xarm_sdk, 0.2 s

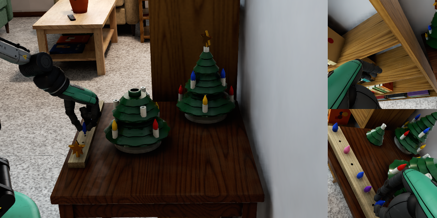R 361 -397 48, 0 0 -100, 99 17 0, 4, tips 15 36 124, 24 54 125, 6 56 125, -10 40 61, -21 40 55. L 490 -84 323, 0 0 -100, -100 0 0, 96, tips 15 12 123, 21 -106 124, 4 -106 125, -13 -107 122, -28 -104 102. Camera 169 -1526 605, 31 85 -42, 93 -36 -3
right.set_servo_cartesian([360.8, -396.9, 47.5, 179.8, 0.2, 99.7])
right.set_gripper_position(38)
right.move_thumb(15.2, 36.0, 123.9)
right.move_index(23.5, 54.3, 125.5)
right.move_middle(5.8, 56.2, 125.3)
right.move_ring(-9.6, 40.0, 61.4)
right.move_little(-20.8, 40.1, 55.3)
left.set_servo_cartesian([490.0, -84.3, 322.7, 179.9, 0.0, -90.0])
left.set_gripper_position(850)
left.move_thumb(15.1, 12.0, 123.1)
left.move_index(21.1, -105.7, 124.2)
left.move_middle(4.0, -106.2, 125.3)
left.move_ring(-12.5, -106.9, 121.6)
left.move_little(-28.1, -104.4, 102.2)

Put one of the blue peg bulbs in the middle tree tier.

right.set_servo_cartesian([365.3, -407.9, 79.8, 179.9, 0.2, 98.2])
right.set_gripper_position(0)
right.move_thumb(15.9, 43.2, 121.8)
right.move_index(22.7, 50.7, 124.3)
right.move_middle(5.6, 51.2, 123.2)
right.move_ring(-9.6, 40.0, 58.4)
right.move_little(-20.8, 40.1, 53.4)
left.set_servo_cartesian([489.8, -84.3, 322.8, 180.0, 0.0, -90.0])
